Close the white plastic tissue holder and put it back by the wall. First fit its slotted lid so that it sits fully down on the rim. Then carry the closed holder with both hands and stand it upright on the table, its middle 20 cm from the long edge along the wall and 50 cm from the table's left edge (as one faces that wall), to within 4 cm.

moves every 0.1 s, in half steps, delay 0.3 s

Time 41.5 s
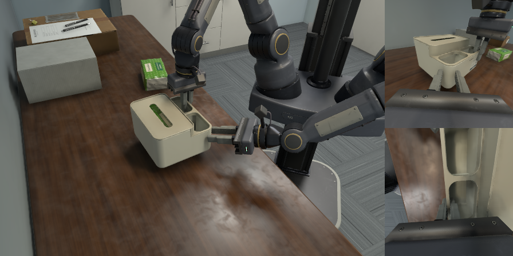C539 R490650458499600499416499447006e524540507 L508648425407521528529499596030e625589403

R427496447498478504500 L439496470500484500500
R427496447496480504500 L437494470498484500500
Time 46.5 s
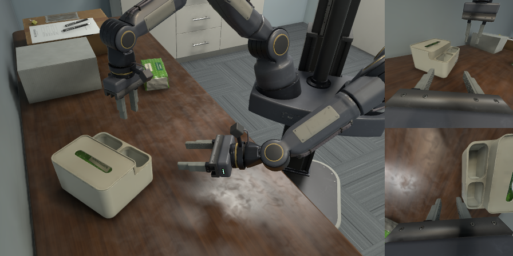C539 R453636435500600500445500417035e505557491 L492645401405521523523500597070e611592411

done
